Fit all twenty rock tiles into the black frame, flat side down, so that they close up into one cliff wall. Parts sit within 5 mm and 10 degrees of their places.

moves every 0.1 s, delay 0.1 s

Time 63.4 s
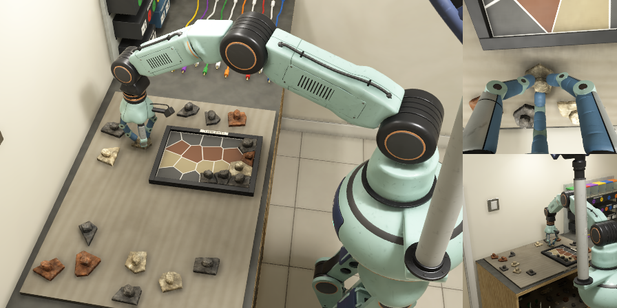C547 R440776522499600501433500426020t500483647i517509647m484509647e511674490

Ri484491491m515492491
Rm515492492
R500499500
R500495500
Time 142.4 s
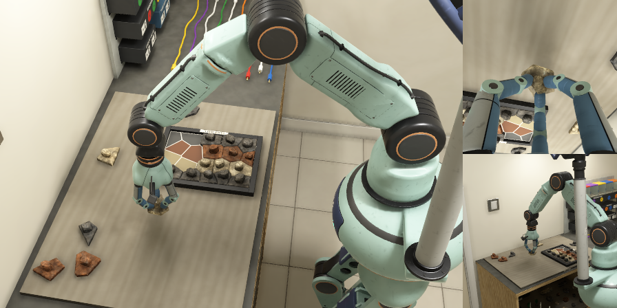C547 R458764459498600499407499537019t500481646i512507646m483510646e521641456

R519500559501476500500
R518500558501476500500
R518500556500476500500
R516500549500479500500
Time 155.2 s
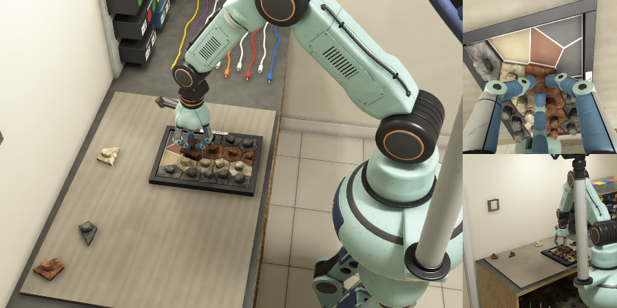C547 R476771511494600499578505562017t500485646i515509646m485509646e528641485

R500504500
R499505500
R499505500i486490492m513492493
R501504499
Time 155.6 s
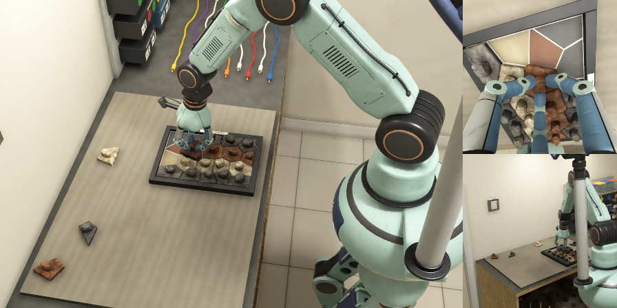C547 R475773511491600499579508561017t500485646i515509646m485509646e528641486

R503503498
R504502497
R504502497
R502502499
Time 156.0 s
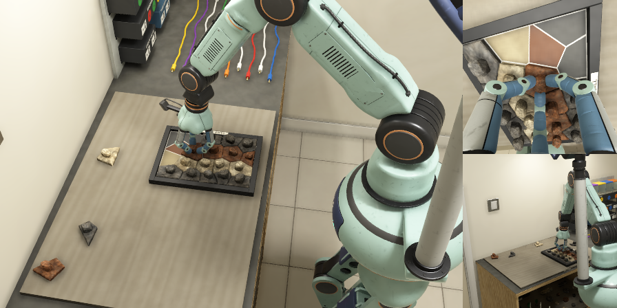C547 R477774510491600499579508561017t500485646i515508646m485509646e528641486

R500502500
R500501500
R500500500
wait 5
Rt500507496i491494495m507495496
R500501500t500501499i498499499m501499499
Rt500498500i501501500m499501500
R500500500t500496500i503502500m497502500
R500496500t500491500i507504500m493504500
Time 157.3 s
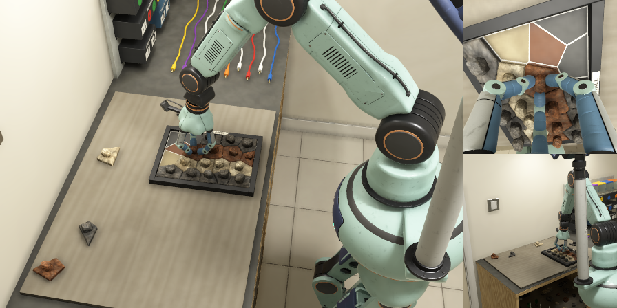C547 R477774510491600499579508561019t500484646i516509646m485509645e528641486

R500490500t500486500i511507500m488507501
R499482500t500489501i508505501m491505501
R495477500501497500500t500494501m495503501
R483482499502489500500
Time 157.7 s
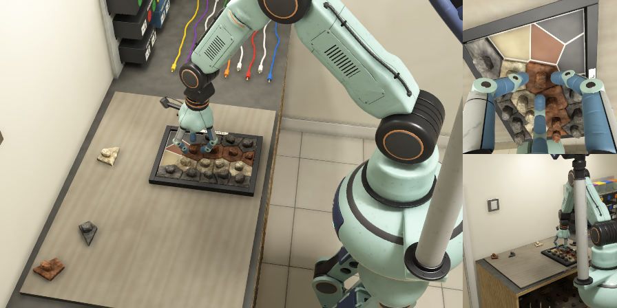C547 R477770510491600499579508561041t500471646i525514646m475514646e530639485

R469492499502481500500
R452498499503472500500
R440500498504464499500
R435500498504460499500
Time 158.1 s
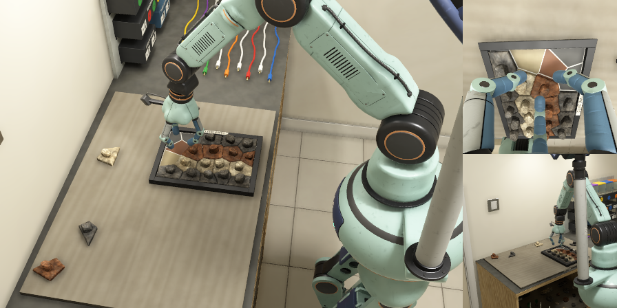C547 R464765510491600500560505580044t500470647i526515647m474515646e526642483

R434500498504459500500
R438500498503462501500
R440500498503464500500
R449501499503470500500
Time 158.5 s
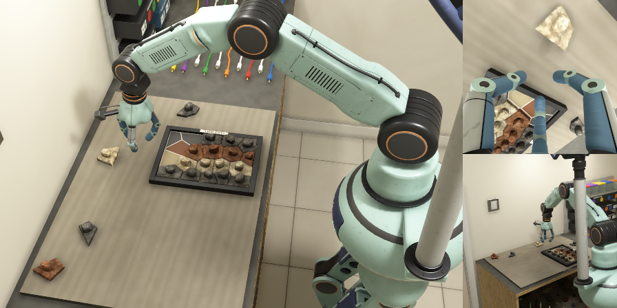C547 R436765509493600501504500600044t500470647i526515647m474515646e513661483

R460502499502476501500
R473504500502483501500
R486509500501492501500
R494511500
